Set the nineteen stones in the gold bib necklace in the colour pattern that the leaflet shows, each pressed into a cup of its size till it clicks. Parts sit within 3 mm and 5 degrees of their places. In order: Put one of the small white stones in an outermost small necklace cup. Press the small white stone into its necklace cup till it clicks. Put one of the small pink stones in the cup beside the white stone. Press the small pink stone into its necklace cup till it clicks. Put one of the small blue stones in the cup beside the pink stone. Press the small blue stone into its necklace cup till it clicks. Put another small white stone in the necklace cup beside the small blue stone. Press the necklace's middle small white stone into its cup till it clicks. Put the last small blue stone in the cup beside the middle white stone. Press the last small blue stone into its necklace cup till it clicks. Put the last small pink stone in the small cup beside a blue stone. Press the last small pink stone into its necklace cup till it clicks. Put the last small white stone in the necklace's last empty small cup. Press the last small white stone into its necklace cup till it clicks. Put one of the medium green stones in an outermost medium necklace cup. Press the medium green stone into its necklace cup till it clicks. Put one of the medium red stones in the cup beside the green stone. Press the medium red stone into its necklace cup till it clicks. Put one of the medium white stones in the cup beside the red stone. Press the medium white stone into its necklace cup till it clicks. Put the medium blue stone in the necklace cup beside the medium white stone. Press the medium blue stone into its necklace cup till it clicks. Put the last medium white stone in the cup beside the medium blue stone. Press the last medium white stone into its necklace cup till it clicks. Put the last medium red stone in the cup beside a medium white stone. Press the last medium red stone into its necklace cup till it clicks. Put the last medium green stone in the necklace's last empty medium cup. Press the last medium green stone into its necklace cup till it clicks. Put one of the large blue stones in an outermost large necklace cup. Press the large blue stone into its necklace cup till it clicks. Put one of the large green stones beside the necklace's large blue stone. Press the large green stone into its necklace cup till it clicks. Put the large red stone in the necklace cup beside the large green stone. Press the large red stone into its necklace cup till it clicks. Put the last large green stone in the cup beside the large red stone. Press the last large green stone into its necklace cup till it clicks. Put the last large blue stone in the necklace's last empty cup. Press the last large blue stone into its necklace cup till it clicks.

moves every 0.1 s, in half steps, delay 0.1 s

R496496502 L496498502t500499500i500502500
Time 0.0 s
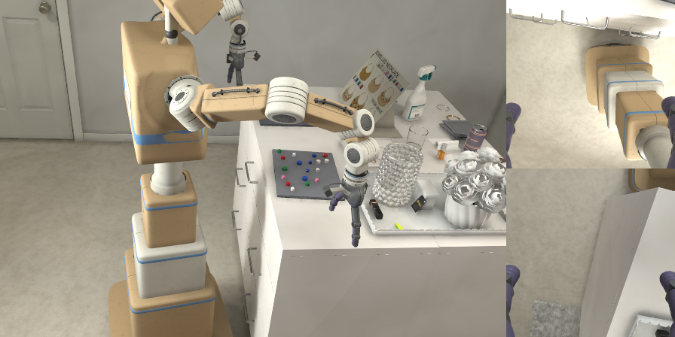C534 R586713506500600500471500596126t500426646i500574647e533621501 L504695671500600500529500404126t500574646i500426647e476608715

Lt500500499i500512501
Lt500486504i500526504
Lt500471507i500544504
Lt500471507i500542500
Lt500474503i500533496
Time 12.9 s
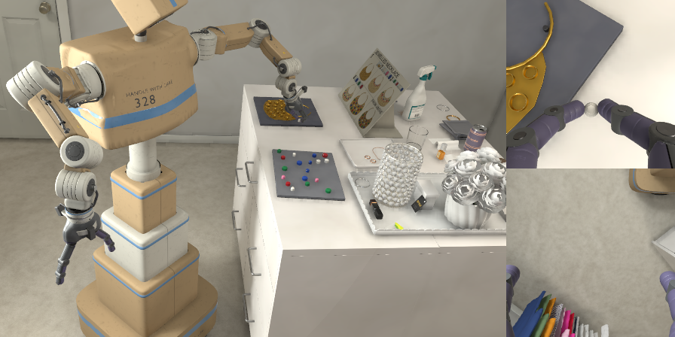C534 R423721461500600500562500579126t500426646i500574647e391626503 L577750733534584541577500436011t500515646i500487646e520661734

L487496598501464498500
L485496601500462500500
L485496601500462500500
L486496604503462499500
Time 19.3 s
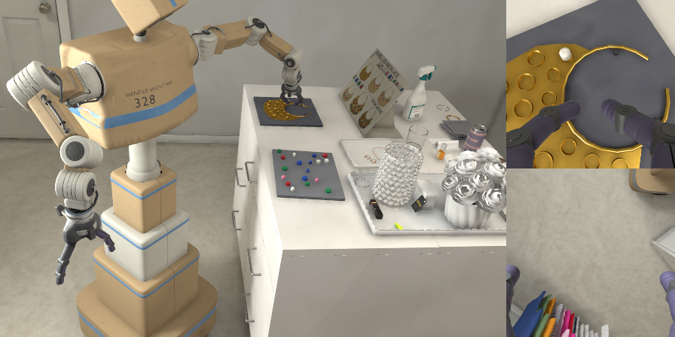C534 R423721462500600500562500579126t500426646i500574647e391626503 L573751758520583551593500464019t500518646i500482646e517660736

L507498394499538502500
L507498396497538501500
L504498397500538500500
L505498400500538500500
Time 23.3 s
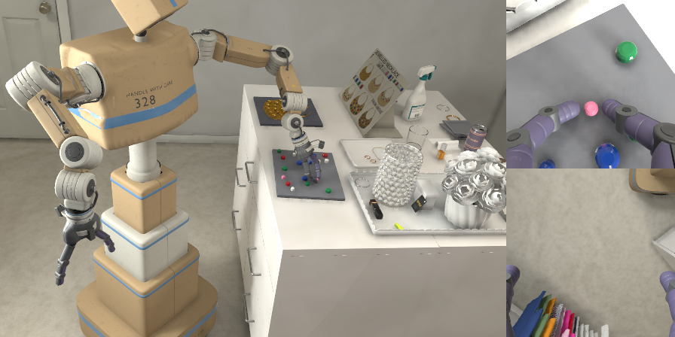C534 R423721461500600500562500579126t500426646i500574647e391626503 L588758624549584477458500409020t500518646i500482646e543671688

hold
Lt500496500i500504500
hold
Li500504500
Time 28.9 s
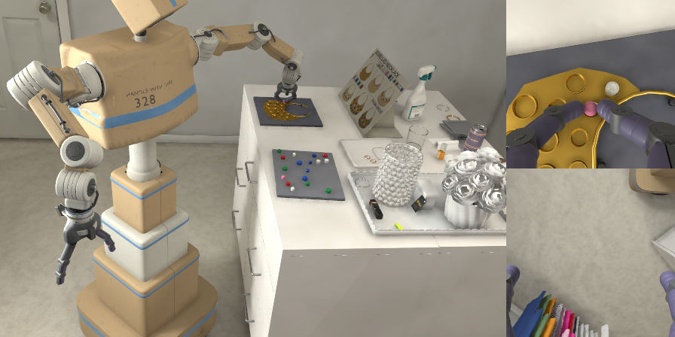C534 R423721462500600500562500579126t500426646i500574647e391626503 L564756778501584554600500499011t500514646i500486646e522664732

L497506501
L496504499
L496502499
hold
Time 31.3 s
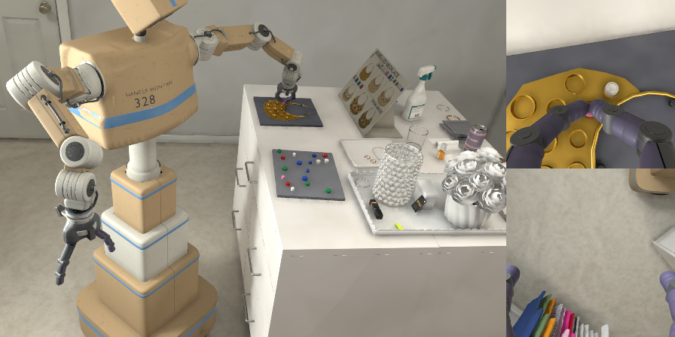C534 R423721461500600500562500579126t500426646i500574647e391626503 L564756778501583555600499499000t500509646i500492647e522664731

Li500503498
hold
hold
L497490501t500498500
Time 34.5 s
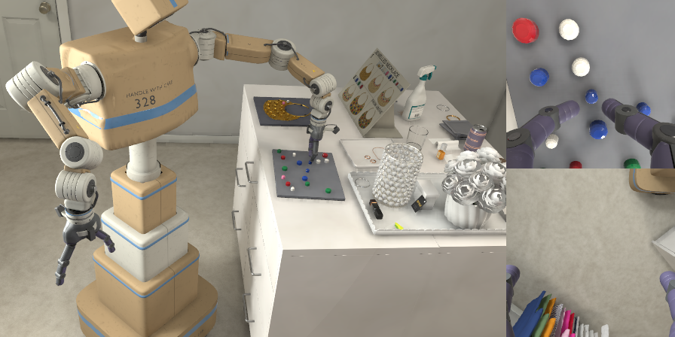C534 R423721461500600500562500579126t500426646i500574647e391626503 L585753653500600500505500400020t500519646i500482647e545662683

hold
hold
L499498502
L499504502
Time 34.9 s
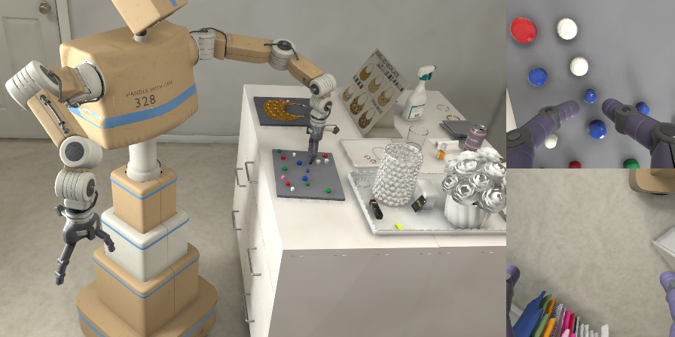C534 R423721461500600500562500579126t500426646i500574647e391626503 L585753653500600500505500400020t500519646i500482647e545662683

L498516503
L498524503
L498524503
L498516503
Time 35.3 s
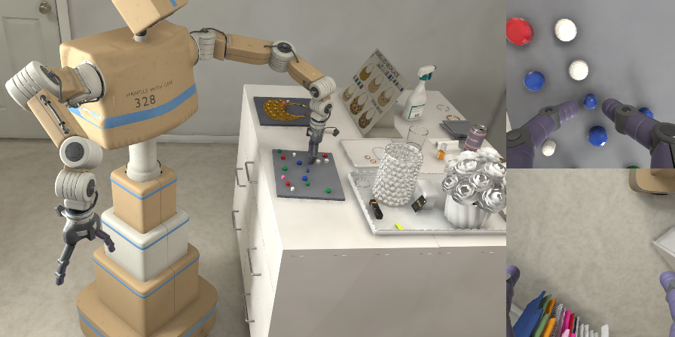C534 R423721461500600500562500579126t500426646i500574647e391626503 L585757654500600500505500400020t500519646i500482647e544665681

hold
hold
hold
L496500502
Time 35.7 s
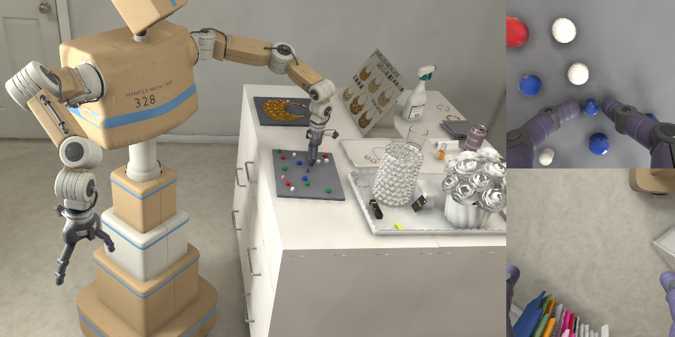C534 R423721461500600500562500579126t500426646i500574647e391626503 L585758654500600500505500400020t500518646i500482647e544665681

L494500501
Lt500501500
hold
hold
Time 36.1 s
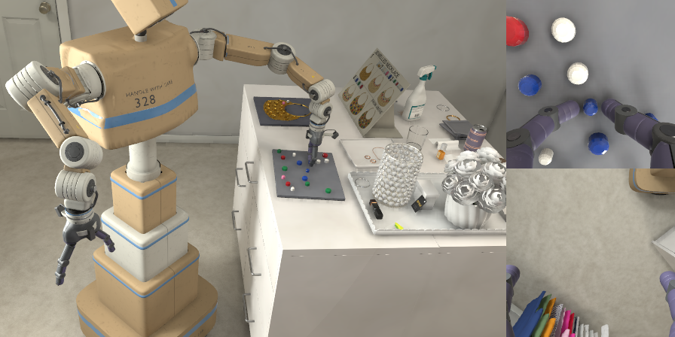C534 R423721461500600500562500579126t500426646i500574647e391626503 L585758653500600500505500400020t500518646i500482647e544665681

Lt500495500i500505500
hold
hold
Lt500496500i500505500
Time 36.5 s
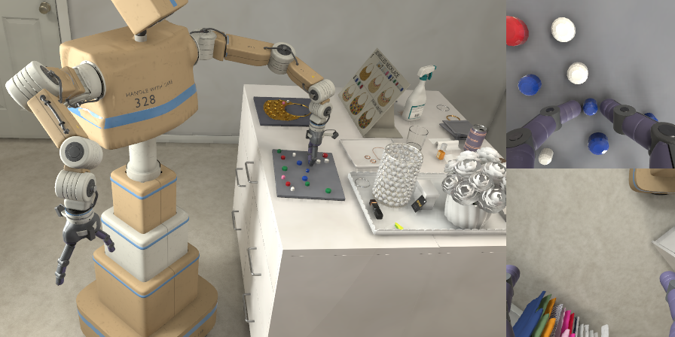C534 R423721461500600500562500579126t500426646i500574647e391626503 L585758653500600500505500400013t500515646i500485647e544665681

Lt500498499i500503499
hold
L496490507t500498499i500503499
L494472508
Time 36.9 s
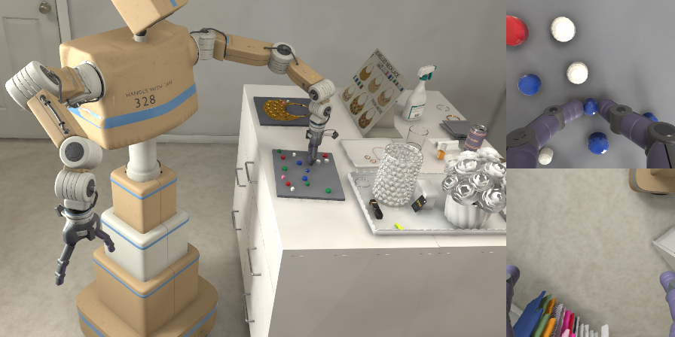C534 R423721461500600500562500579126t500426646i500574647e391626503 L585758654500600500505500400011t500514646i500486646e544665682

L494462520
L489464541500498500500
L483474568500494500500
L479482592500492500500
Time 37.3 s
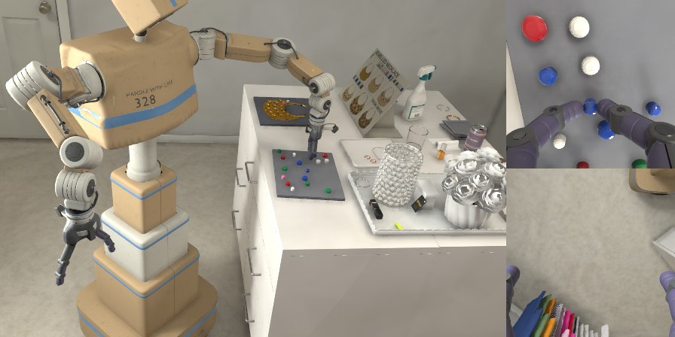C534 R423721461500600500562500579126t500426646i500574647e391626503 L584752660501600500506500400011t500514646i500486647e543661693

L478490604499492502500
L478494608499490502500
L478496608500488500500
L476498607502488501500
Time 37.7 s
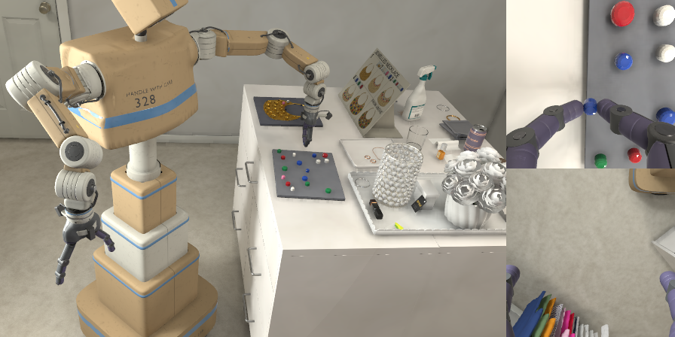C534 R423721462500600500562500579126t500426646i500574647e391626503 L579750681500600500513500401011t500514646i500486647e537660712

L475498609502488501500
L477498605500488500500
L477496605500488500500
L477496605502488501500
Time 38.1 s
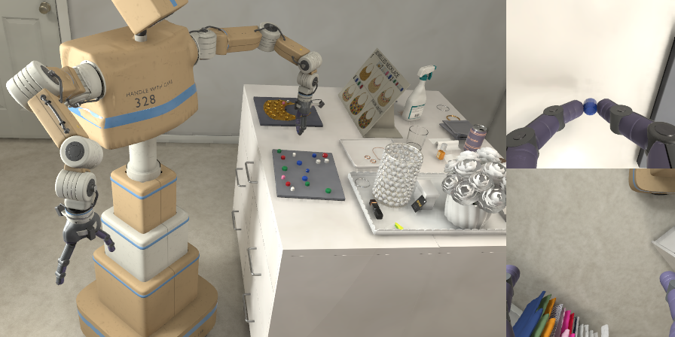C534 R423721462500600500562500579126t500426646i500574647e391626503 L575750704500600500521500402011t500514646i500486647e528660725

L476498607502490501500
L478498604500490500500
L477496605500490500500
L477496605500490500500
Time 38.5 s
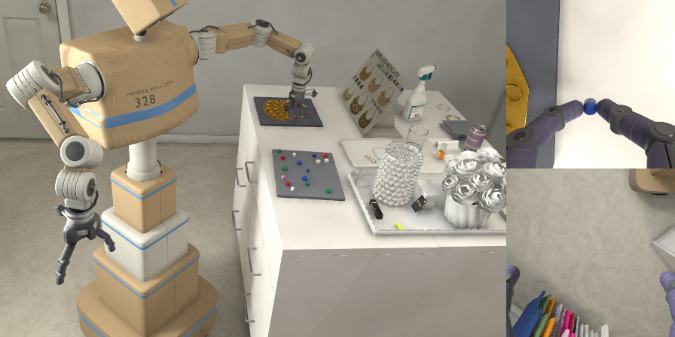C534 R423721462500600500562500579126t500426646i500574647e391626503 L570750726500600500529500404011t500514646i500486647e521660733

L476496607501492498500
L477498605503492499500
L477498605503492499500
L477500605500494500500
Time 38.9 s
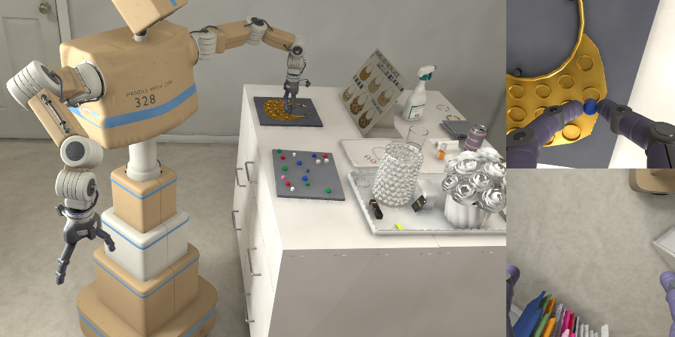C534 R423721462500600500562500579126t500426646i500574647e391626503 L566750749499600500535500406011t500514646i500486647e518660735

L477502598500496500500
L485504579503496499500
L489510560504498498500
L492518538
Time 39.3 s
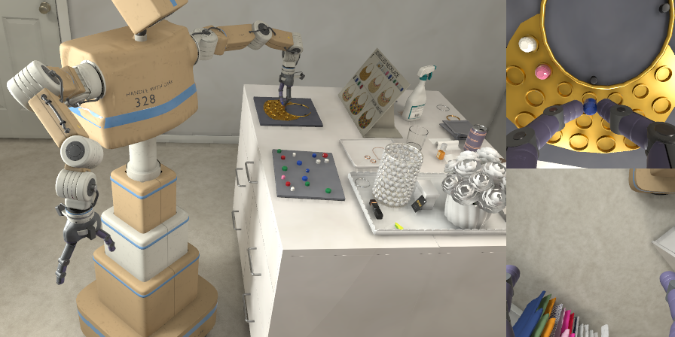C534 R423721462500600500562500579126t500426646i500574647e391626503 L562752768499600500538500408011t500514646i500486647e523665730

L493518522
hold
L499500502
hold
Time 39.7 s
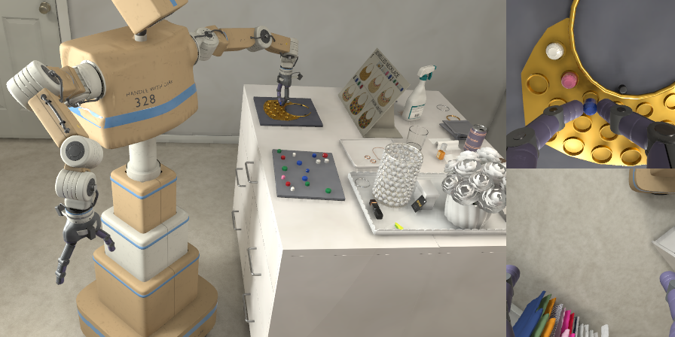C534 R423721462500600500562500579126t500426646i500574647e391626503 L561755772500600500538500408011t500514646i500486647e523666731

hold
L498504499
L497510498
L497510498
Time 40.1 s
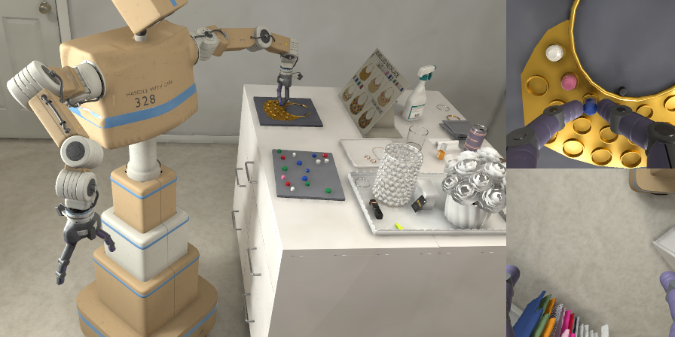C534 R423721462500600500562500579126t500426646i500574647e391626503 L561756772500600500538500408011t500514646i500486647e522667731

L497506501
hold
hold
hold
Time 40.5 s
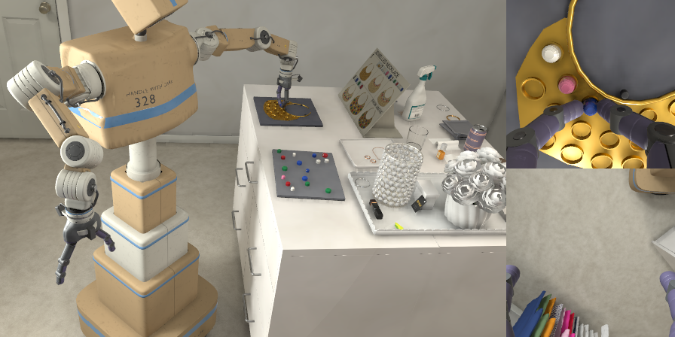C534 R423721462500600500562500579126t500426646i500574647e391626503 L561757772500600500538500408011t500514646i500486647e522667731

Lt500499500i500502500
L498494499t500500499i500501500
L498482499t500502500i500498500
L497472501t500503500i500497500
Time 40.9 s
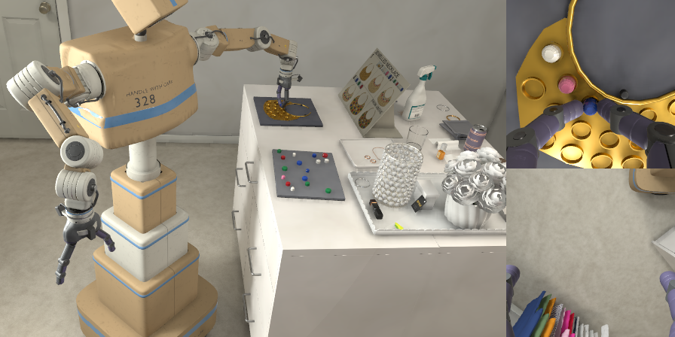C534 R423721462500600500562500579126t500426646i500574647e391626503 L561756772500600500538500408012t500515646i500486647e522667731

L496478499
hold
Lt500501500
hold
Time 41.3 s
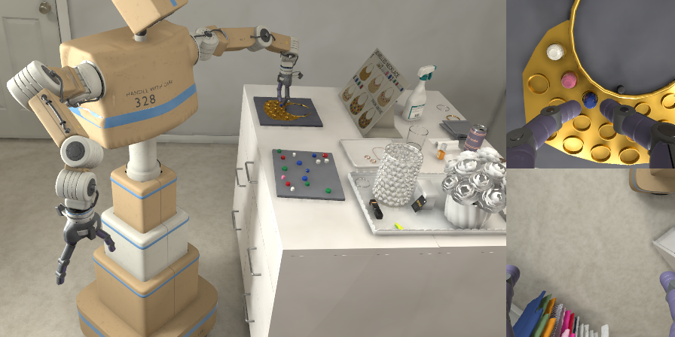C534 R423721462500600500562500579126t500426646i500574647e391626503 L561754772500600500538500408017t500517646i500483647e523666731

Lt500495500i500506500
Lt500495500
L494498501t500495500
L494500501t500495500i500506499
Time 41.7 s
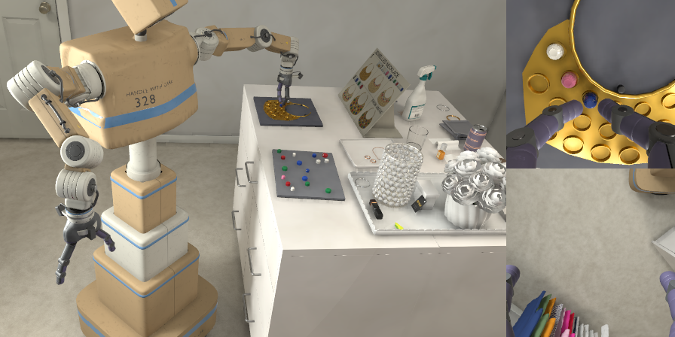C534 R423721462500600500562500579126t500426646i500574647e391626503 L561754772500600500538500408009t500513646i500487647e523666731

L496502499t500495500i500506500
L498506499t500495500i500506500
L497512501t500495500i500505500
L497514501t500497499i500504498
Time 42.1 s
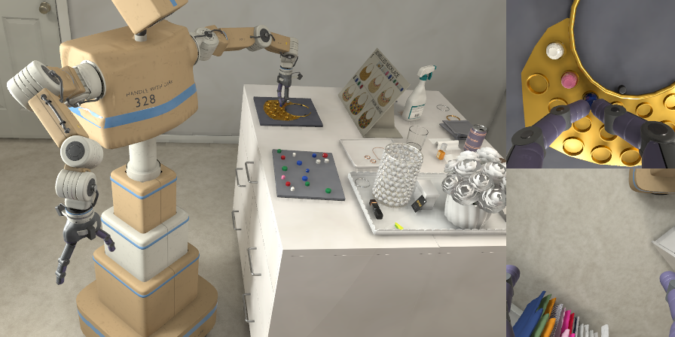C534 R423721461500600500562500579126t500426646i500574647e391626503 L561755772500600500538500408000t500508646i500492647e522666731

L498516499i500505497
L498516499
Lt500498499
hold
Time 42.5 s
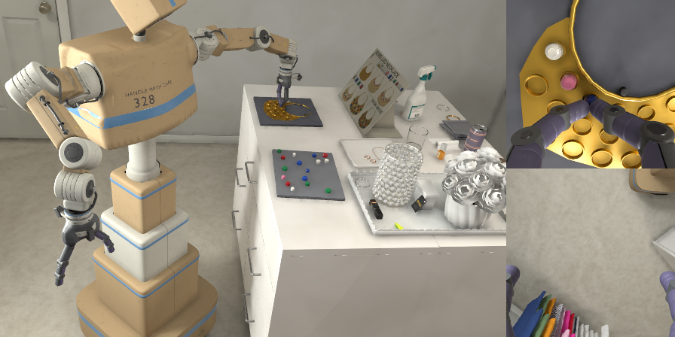C534 R423721461500600500562500579126t500426646i500574647e391626503 L561756772501600501538500408000t500507645i500491646e522667731

hold
L500490500i500504499
L501472496t500499500i500501500
L501470474t500501500i500499500
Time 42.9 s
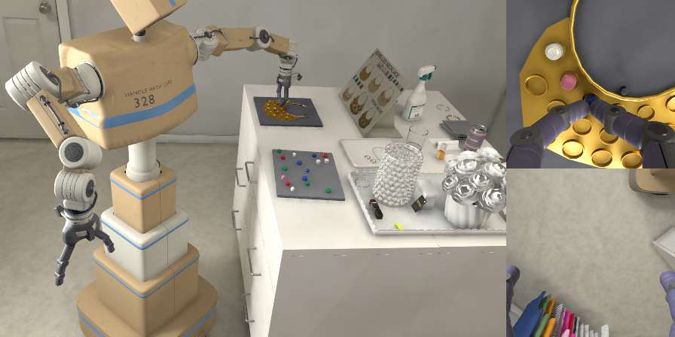C534 R423721462500600500562500579126t500426646i500574647e391626503 L561754772500600501538500408000t500507645i500493646e523666731

L497478443499500502500t500511500i500490500
L498484414i500490500
L502488397499502502500t500509501
L504492390500504500500
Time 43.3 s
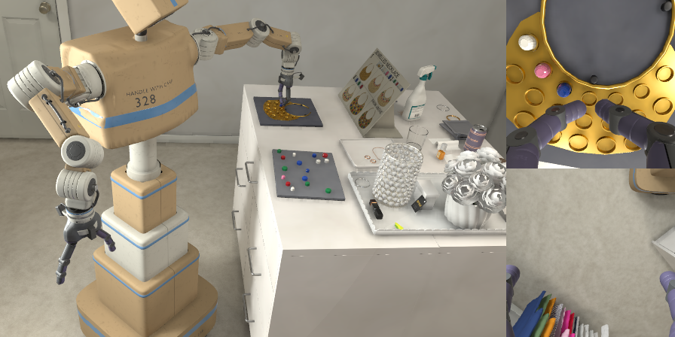C534 R423721462500600500562500579126t500426646i500574647e391626503 L562751759500600500538500407015t500516645i500485646e516660737

L506496391500506500500
L506496391497506501500
L504496390497506501500
L505498392497508501500
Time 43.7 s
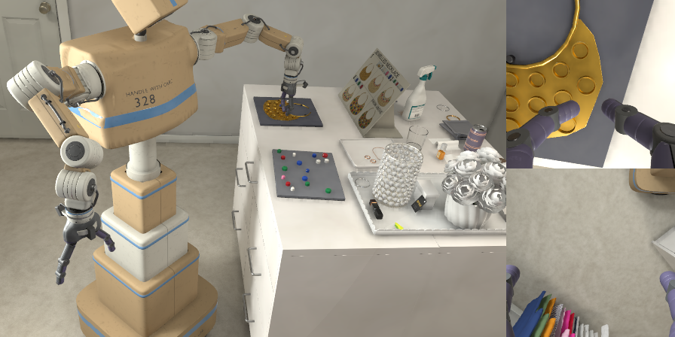C534 R423721462500600500562500579126t500426646i500574647e391626503 L564750735500600501534501406020t500518646i500482646e515659738

L505498392497510501500
L506498391497510501500
L505496392499510502500
L505496392500512500500
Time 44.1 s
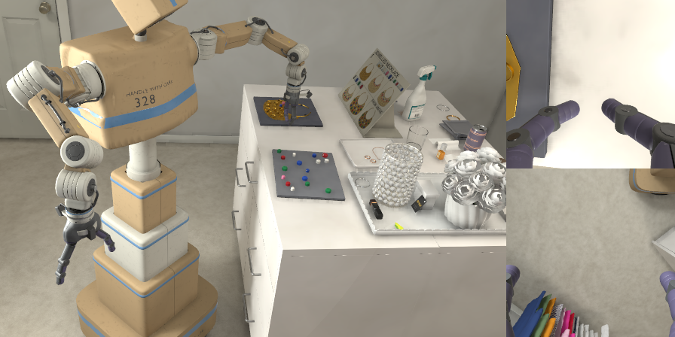C534 R423721462500600500562500579126t500426646i500574647e391626503 L566751713500600500528500404020t500518646i500482646e523660732

L506498391500514500500
L505498392499514502500
L505498392497514501500e548498436
L506498391498514499500e546498428
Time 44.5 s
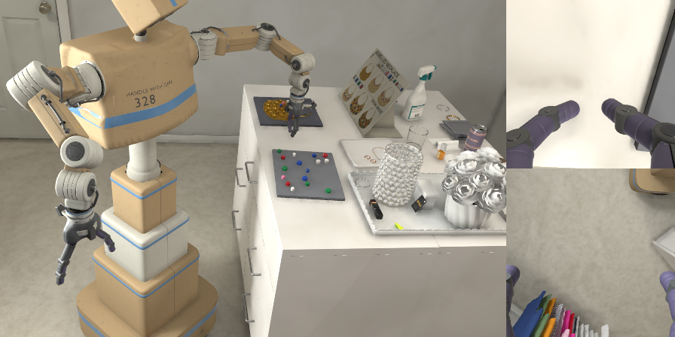C534 R423721461500600500562500579126t500426646i500574647e391626503 L568751686499600500517500401020t500518646i500482646e532661720

L505500395498514499500
L504506411500510500500
L503510432500508500500
L500508464
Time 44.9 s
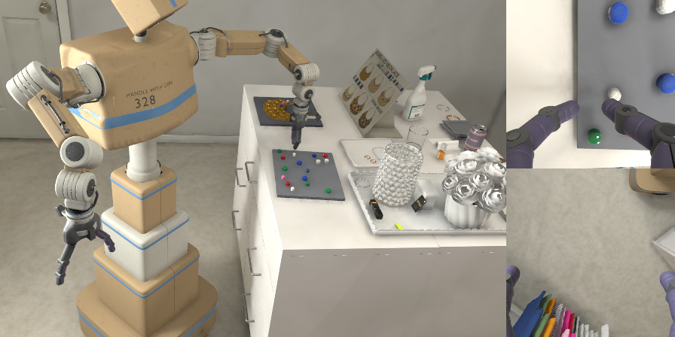C534 R423721461500600500562500579126t500426646i500574647e391626503 L570752668500600500509501400020t500518646i500482646e540662705

hold
L497498501
hold
hold
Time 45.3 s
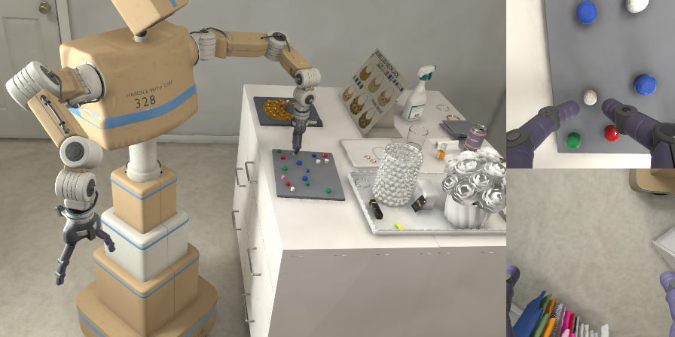C534 R423721462500600500562500579126t500426646i500574647e391626503 L570753665500600500508500400020t500518646i500482646e540662704

L498508503
L498520503
L498524503
L496520502
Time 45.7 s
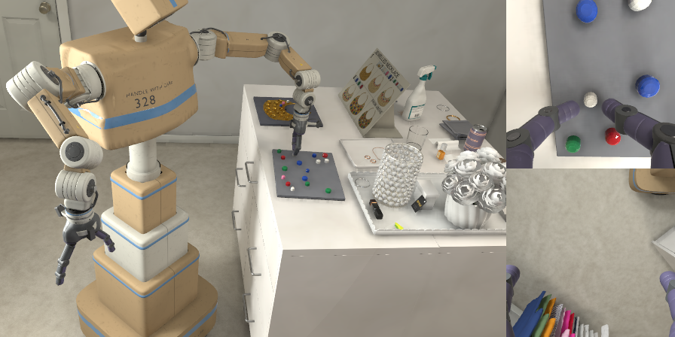C534 R423721461500600500562500579126t500426646i500574647e391626503 L570757666500600500508500400020t500518646i500482646e540664704

L497510501
hold
hold
Lt500501500
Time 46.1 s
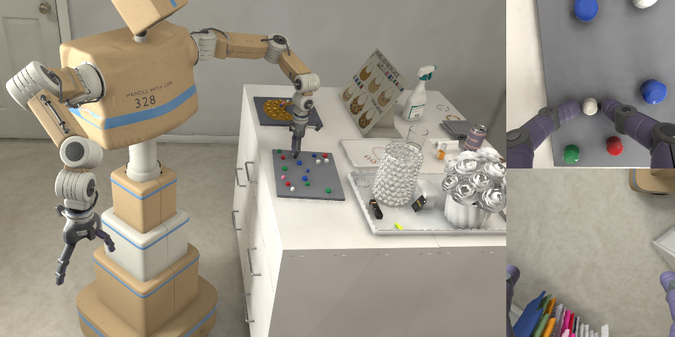C534 R423721461500600500562500579126t500426646i500574647e391626503 L570758665500600500508500400020t500518646i500482646e540665704

hold
L498498503
hold
L498498503
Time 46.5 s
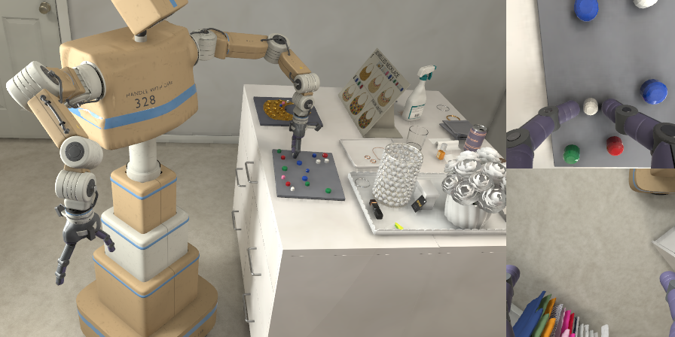C534 R423721461500600500562500579126t500426646i500574647e391626503 L570758666500600500508500400020t500519646i500482646e540665704

hold
hold
hold
Lt500495500i500504500
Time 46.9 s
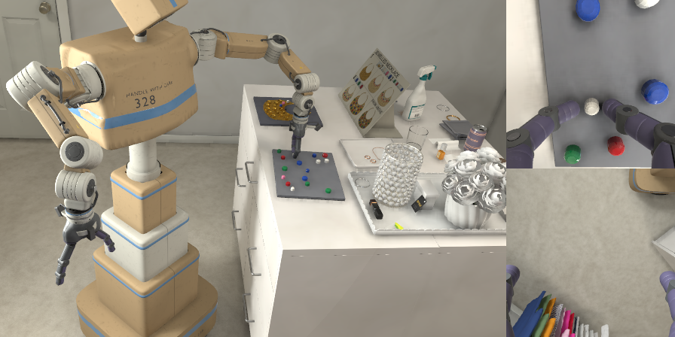C534 R423721461500600500562500579126t500426646i500574647e391626503 L570758666500600500508500400021t500519646i500482646e540665704

hold
Lt500495500
Lt500495500i500504500
Lt500499500i500501500
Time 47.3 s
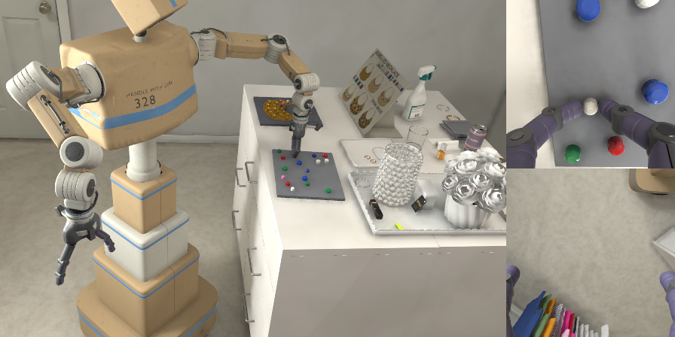C534 R423721461500600500562500579126t500426646i500574647e391626503 L570758666500600500508500400013t500515646i500485646e540665704

Lt500499499i500502499
L498490503t500498499i500504499
L497474505
L497464519500498500500i500503499
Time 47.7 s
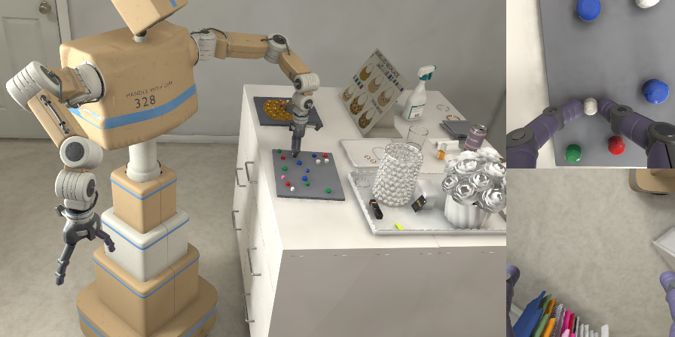C534 R423721461500600500562500579126t500426646i500574647e391626503 L569757666500600500508500400011t500514646i500486646e540664705

L495464543500494500500
L492474569500488500500
L489484591500482500500
L489490606500480500500
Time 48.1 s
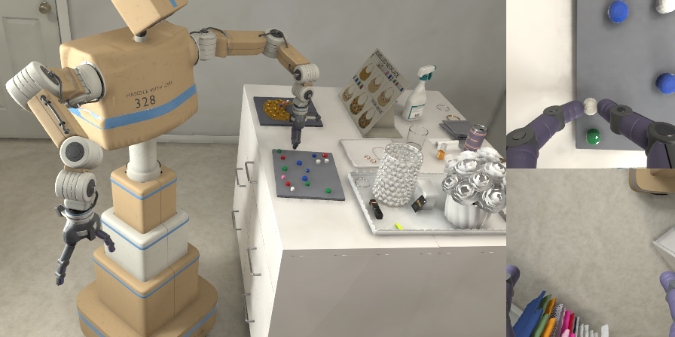C534 R423721461500600500562500579126t500426646i500574647e391626503 L568751680500600500516500401011t500514646i500486646e535661716

L490494611500478500500
L488498610500478500500
L488498610500478500500
L490496609500480500500
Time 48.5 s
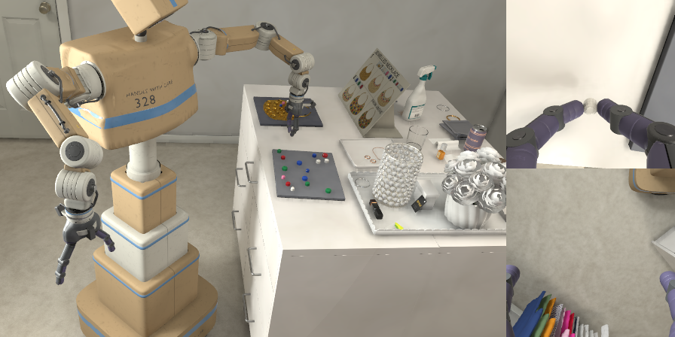C534 R423721462500600500562500579126t500426646i500574647e391626503 L566750703500600500532500405011t500514646i500486646e524660730

L488496610502480501500
L488498610503482499500
L488498610501482498500
L488496610500482500500
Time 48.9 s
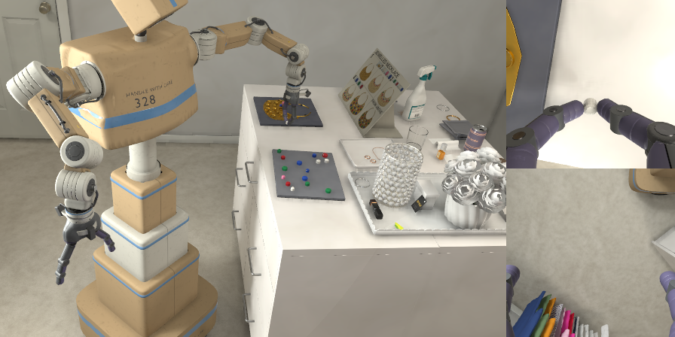C534 R423721462500600500562500579126t500426646i500574647e391626503 L564750724500600500543500410011t500514646i500486646e516659737

L488496608500484500500
L488498608501486498500
L487500612503488499500
L489502599503490499500
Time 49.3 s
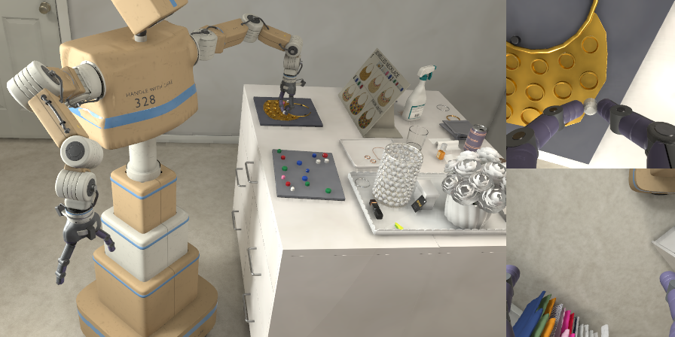C534 R423721462500600500562500579126t500426646i500574647e391626503 L562751750500600499554500416011t500514646i500486646e514659739

L492506584501492498500
L494512559501494498500
L495520540
L495518521
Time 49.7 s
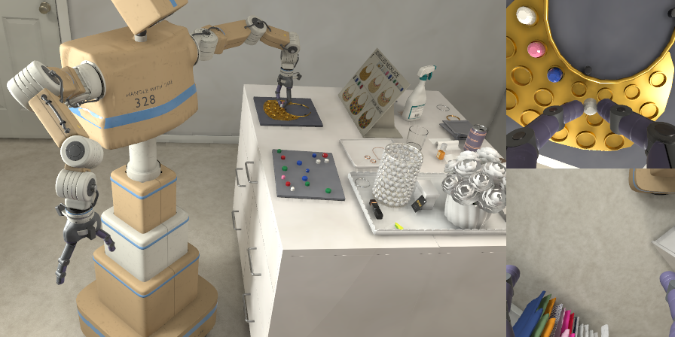C534 R423721462500600500562500579126t500426646i500574647e391626503 L560754764500600499558500418011t500514646i500486646e518661735

hold
hold
hold
hold
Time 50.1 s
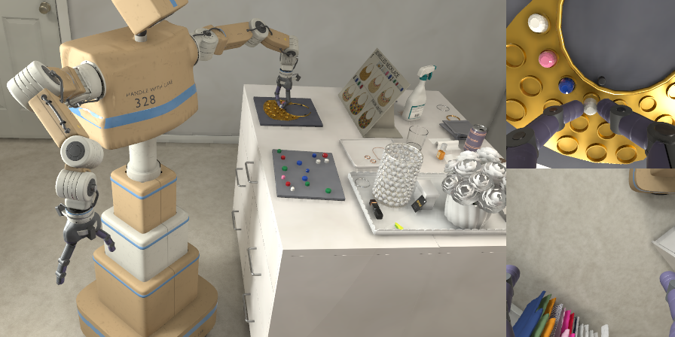C534 R423721462500600500562500579126t500426646i500574647e391626503 L560755765500600500558500418011t500514646i500486646e518662735

hold
L498496499
hold
hold
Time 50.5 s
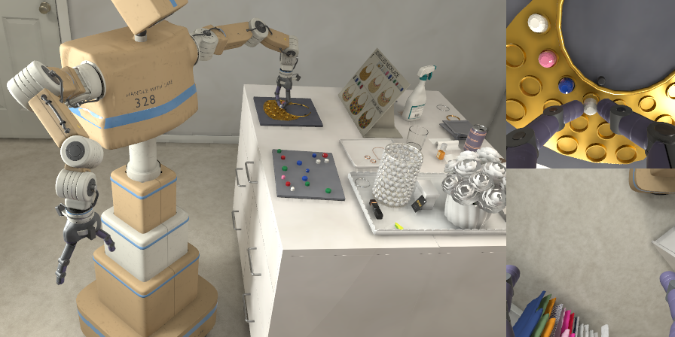C534 R423721462500600500562500579126t500426646i500574647e391626503 L561755765500600500558500418011t500514646i500486646e519662735

L497502498
L495508497
L495510497
L497506501
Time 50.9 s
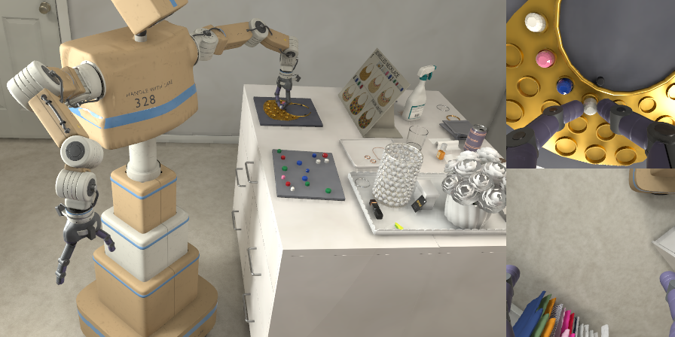C534 R423721462500600500562500579126t500426646i500574647e391626503 L560757764500600500558500418011t500514646i500486646e518662735

L497502501
hold
hold
L498496499t500499500i500501500
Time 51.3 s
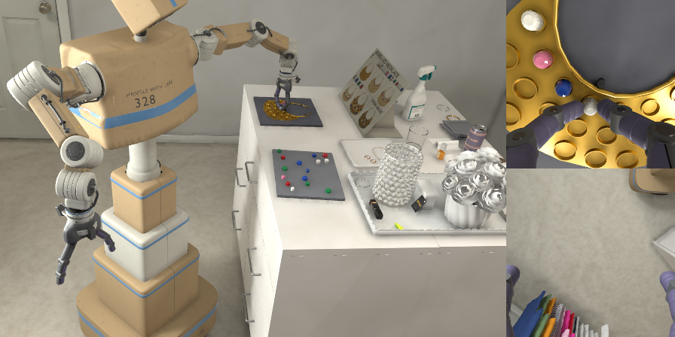C534 R423721462500600500562500579126t500426646i500574647e391626503 L560757764500600500558500418011t500514646i500486646e519662735

L498492499t500499500i500501500
L497482501t500502500i500498500
L497474501t500503500i500498500
L496478499
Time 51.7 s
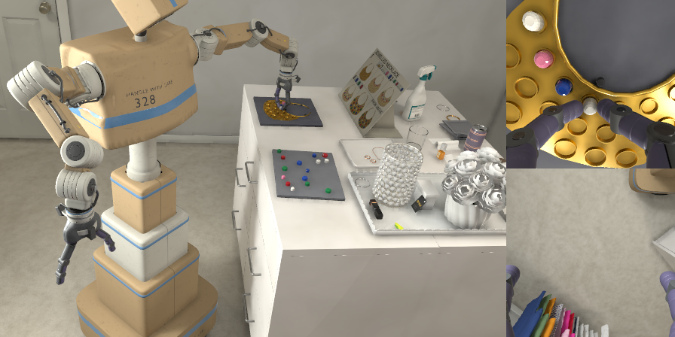C534 R423721462500600500562500579126t500426646i500574647e391626503 L560755764500600500558500418013t500515646i500485646e518661736

Lt500502500
hold
Li500499500
Lt500494500i500505500
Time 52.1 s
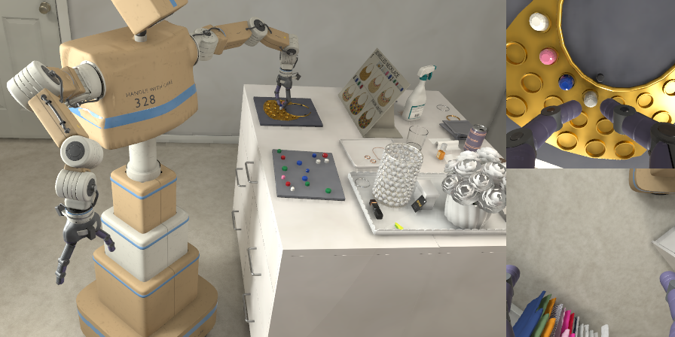C534 R423721462500600500562500579126t500426646i500574647e391626503 L560754764500600500558500418017t500517646i500484647e518661736

L497498501
L497500501
L497500501t500494500i500505500
L497502501t500495500i500505500
